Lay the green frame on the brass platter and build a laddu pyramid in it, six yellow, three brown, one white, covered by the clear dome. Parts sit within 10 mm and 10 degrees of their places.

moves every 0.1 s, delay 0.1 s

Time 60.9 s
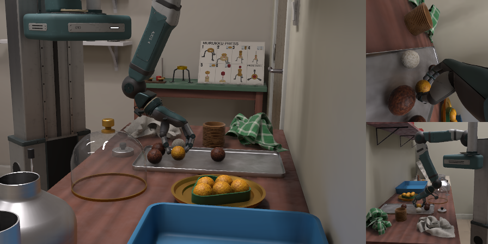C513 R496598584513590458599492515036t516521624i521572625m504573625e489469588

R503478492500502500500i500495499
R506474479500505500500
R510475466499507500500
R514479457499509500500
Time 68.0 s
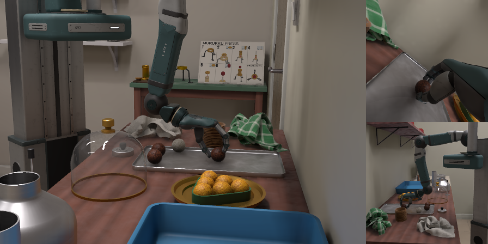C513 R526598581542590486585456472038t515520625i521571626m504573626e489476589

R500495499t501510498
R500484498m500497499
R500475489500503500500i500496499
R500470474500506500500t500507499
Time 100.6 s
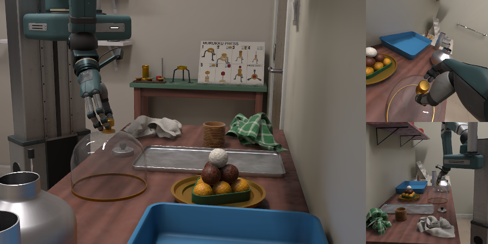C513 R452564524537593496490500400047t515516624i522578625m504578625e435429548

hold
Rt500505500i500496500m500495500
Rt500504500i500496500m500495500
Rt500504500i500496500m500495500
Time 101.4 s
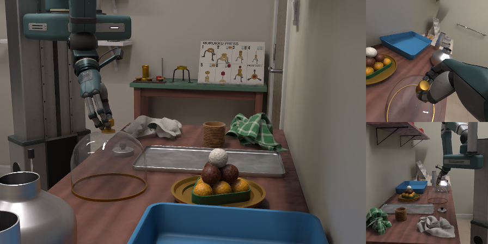C513 R452564524537593496490500400028t516524624i521569625m504567625e435429548

Rt500499500m500495500
Ri500496501m500500499
Rt500505499i499500500m500499499
Rt500511498i499498499m500499499
Rt500513497i500497498m500497499
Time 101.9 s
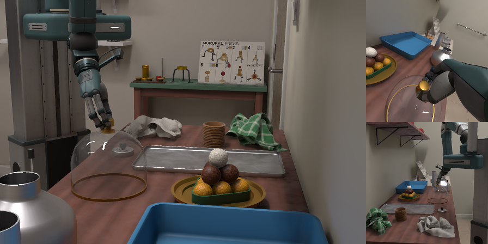C513 R452564524537593496490500400026t515524624i521566626m504564625e435429548

R500496500t500509498i500497499
R500489500i500496499m500496499
R500479500i500495499
R500470500t501509498
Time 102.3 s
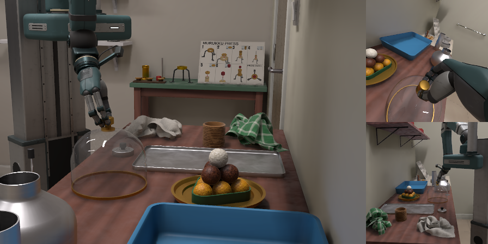C513 R452562524537593496490500400024t515527624i521567625m504565625e435427549

R503464499500499500500t501510498i500494499m501495499
R509465497500498500500t502511497m501495498
R519467494500496500500t502512497i499493498m500494498
R530469490500494500500
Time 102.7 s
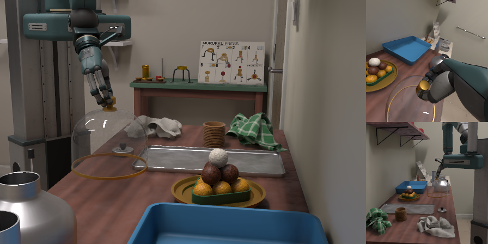C513 R455548524537593497492500400023t515527624i521566625m504564625e432414558

R538470488500493500500
R541472487500492500500
R543475487500492500500
R544477486500493500500
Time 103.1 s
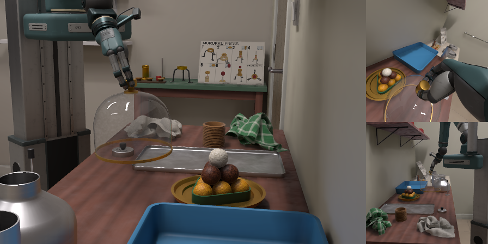C513 R469537518537593501503500400023t515527624i521566625m503564625e433406569

R545478486500493499500
R545478486500493500500
R545479486500493500500
R546481486500494499500
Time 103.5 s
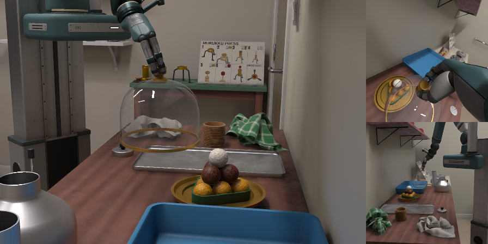C513 R488528512537593505513501401023t515527624i521566625m503564625e437404573

R547484486500494499500t500512497
R547487486500494499500
R545492486500495499500
R543498487500495499500
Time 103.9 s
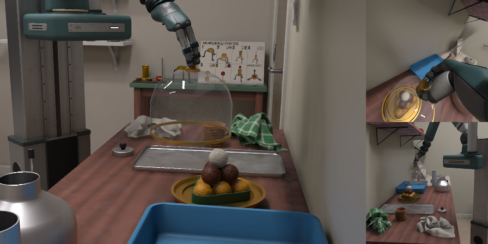C513 R507523507536593508521501402023t515527624i521566625m503564625e442406574

R537506489
R526515492499497499500
R514519496
R505517498
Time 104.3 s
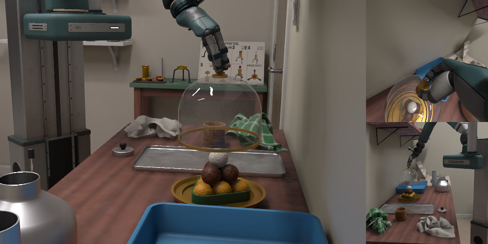C513 R520527502536593510526500403023t515527624i521566625m503564625e450414570

R501511499500500500500
R499504500
hold
hold
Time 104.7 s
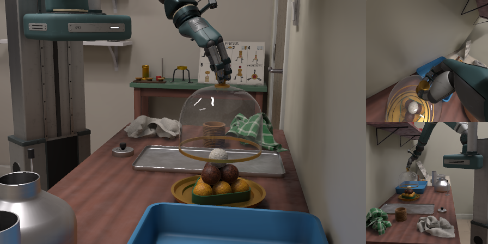C513 R521531502536593510526500404023t515527624i521566625m503564625e452418567

hold
hold
R499507500
R499517500
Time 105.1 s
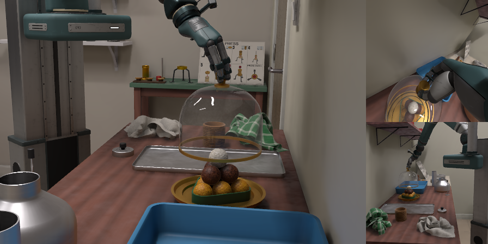C513 R521531502536593510526500403023t515527624i521566625m503564625e452418567

R499528500
R500533499
R500537500
R499536500
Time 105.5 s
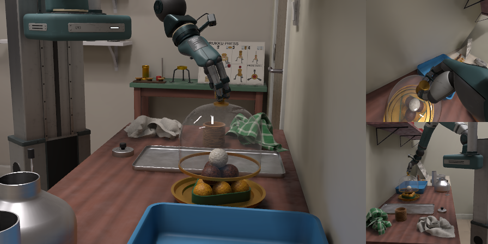C513 R521543502536593510526500403023t515527624i521566625m503564625e455424564

R499530500
R499522500
R499515500
R499510500
